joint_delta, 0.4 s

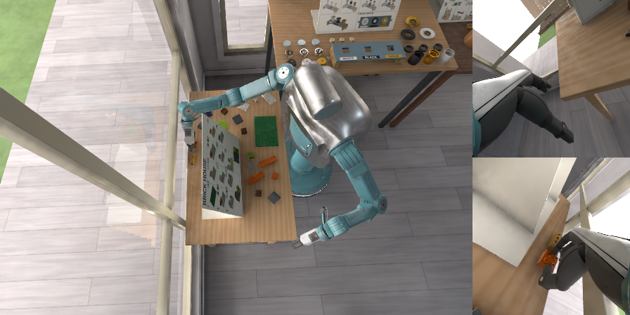R joints 66 22 -12 62 56 -89 -55, 666 -264 24, 0 0 -100, 50 86 0, 15, tips 17 25 107, 17 67 108, 6 44 64. L joints -11 41 41 132 54 -82 5, 400 439 32, 0 0 -100, -100 0 0, 96, tips 15 12 123, 21 -106 124, 4 -106 125. Torso joints 152. Base. Camera 707 396 1332, -15 -34 -93, -89 46 -2

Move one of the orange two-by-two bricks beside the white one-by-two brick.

R576520455532443428577485t500506497i501492497m500501499
